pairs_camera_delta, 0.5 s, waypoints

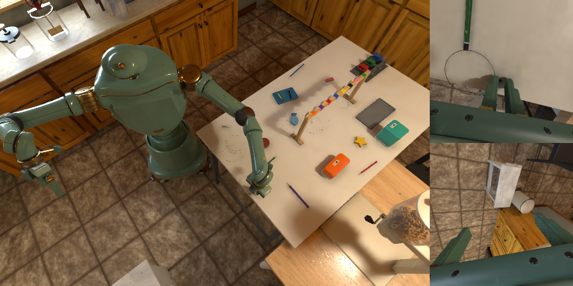R -611 170 908, 15 83 54, 82 21 -54, 110. L 198 227 1148, 6 47 88, 65 65 -39, 13. Base. Camera 1153, -6 -47 -88

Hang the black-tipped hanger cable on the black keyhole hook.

R: position x=+0 y=+0 z=+0 | L: position x=+3 y=+3 z=+8 rotation rx=-0.1 ry=-0.3 rz=-0.7 | base forward=+0 left=+0 turn_left=+0.0
